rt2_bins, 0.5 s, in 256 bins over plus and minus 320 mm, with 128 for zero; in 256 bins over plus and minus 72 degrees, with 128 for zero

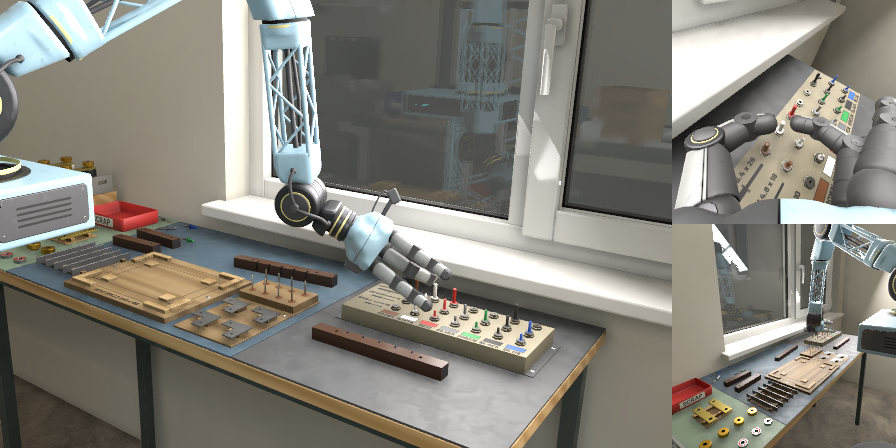R 638 -447 76, 36 -81 -46, -86 -48 16, 15, tips 0 -21 157, 30 119 162, 0 18 160, -30 119 162. Camera -449 -945 509, 80 53 -27, 55 -83 2

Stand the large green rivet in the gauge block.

0 128 129 130 128 128 128 230 128 128 128 128 129 127 128 128 128 128 129 127
